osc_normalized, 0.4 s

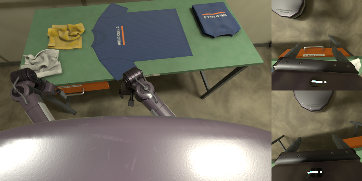R 375 12 875, 0 0 -100, 0 100 0, 110. L 377 449 870, 0 0 -100, 0 100 0, 110. Base. Head 0 66. Camera 113 2 1546, 41 0 -91, 0 -100 0

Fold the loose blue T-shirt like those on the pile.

[0.018, -0.025, 0.012, -0.003, 0.003, -0.069, -0.95, 0.018, -0.013, 0.018, -0.003, 0.003, -0.056, -0.95, 0.000, 0.000, 0.000, 0.000, 0.000]
